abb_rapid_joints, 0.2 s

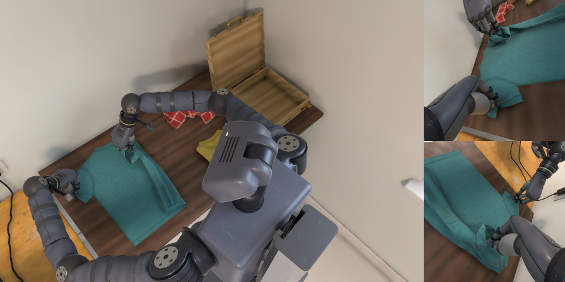R joints 76 16 -79 66 86 -73 -44, 600 -28 78, 6 -28 -96, 1 96 -28, 0, tips 13 46 124, 21 50 125, 1 51 126, -12 47 122, -28 49 110. L joints 54 33 -47 62 84 -70 -56, 635 222 22, 0 1 -100, -38 92 1, 0, tips 12 -46 124, 22 -51 126, 3 -53 127, -13 -47 122, -28 -49 109. Torso joints 635. Base. Camera -130 365 1266, 36 -44 -82, -73 -68 4
T_ROB_R: MoveAbsJ [75.5,15.7,-79.1,65.9,86.2,-72.8,-44.2], vmax, fine, tool0;
T_ROB_R: g_MoveTo 0.0;
T_ROB_R: Set_thumb [12.6,45.9,123.7];
T_ROB_R: Set_index [21.3,49.6,125.4];
T_ROB_R: Set_middle [1.2,50.9,126.2];
T_ROB_R: Set_ring [-12.1,47.2,121.9];
T_ROB_R: Set_little [-28.0,48.9,109.7];
T_ROB_L: MoveAbsJ [53.8,33.3,-47.3,61.7,84.1,-70.0,-56.0], vmax, fine, tool0;
T_ROB_L: g_MoveTo 0.0;
T_ROB_L: Set_thumb [12.4,-45.6,123.9];
T_ROB_L: Set_index [21.6,-50.6,125.8];
T_ROB_L: Set_middle [2.8,-53.4,127.2];
T_ROB_L: Set_ring [-12.7,-47.1,121.7];
T_ROB_L: Set_little [-27.7,-48.6,109.1];
Set_torso [634.9];
Set_base [0.0,0.0,0.0];

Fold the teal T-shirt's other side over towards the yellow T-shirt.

T_ROB_R: MoveAbsJ [76.1,11.8,-80.6,61.8,86.0,-73.5,-45.6], vmax, fine, tool0;
T_ROB_R: Set_thumb [20.0,81.9,101.8];
T_ROB_R: Set_index [18.6,26.9,114.1];
T_ROB_R: Set_middle [4.8,38.3,119.6];
T_ROB_R: Set_ring [-12.1,47.0,121.8];
T_ROB_R: Set_little [-27.9,48.9,109.7];
T_ROB_L: Set_thumb [20.4,-82.7,101.8];
T_ROB_L: Set_index [18.5,-28.1,114.6];
T_ROB_L: Set_middle [4.9,-38.4,119.4];
T_ROB_L: Set_ring [-12.6,-47.8,121.7];
T_ROB_L: Set_little [-27.3,-49.0,109.1];
